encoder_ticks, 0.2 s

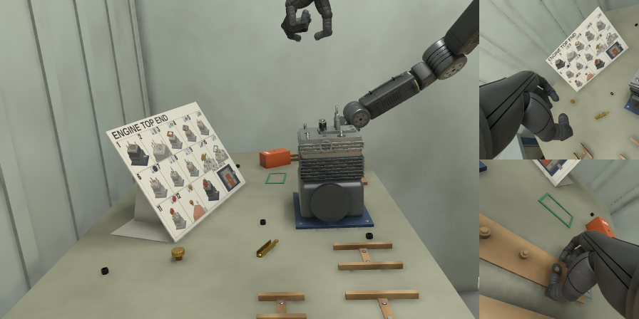R joints 33 35 -61 61 35 -27 27, 561 -253 753, 0 1 -100, 99 17 0, 15, tips 14 20 91, 14 59 92, 5 37 62, -8 33 55, -18 32 49. L joints 88 77 -77 132 66 -77 57, 453 270 1168, 0 0 -100, -100 0 0, 14, tips 14 -21 91, 14 -58 91, 5 -37 63, -8 -33 56, -18 -33 50. Torso joints 836. Base. Camera 226 1039 1184, 43 -86 -27, -90 -42 -8
2425,2441,1357,2746,2451,1736,2358,15,14,20,91,14,59,92,5,37,62,-8,33,55,-18,32,49,3045,2927,1177,3552,2805,1171,2692,14,14,-21,91,14,-58,91,5,-37,63,-8,-33,56,-18,-33,50,836,0,0,2048

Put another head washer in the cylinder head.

2424,2441,1357,2746,2449,1736,2359,10,14,25,91,14,54,92,5,37,62,-8,33,55,-18,32,50,3045,2927,1177,3552,2805,1171,2692,14,14,-21,91,14,-58,91,5,-36,62,-8,-33,56,-18,-33,49,836,0,0,2048
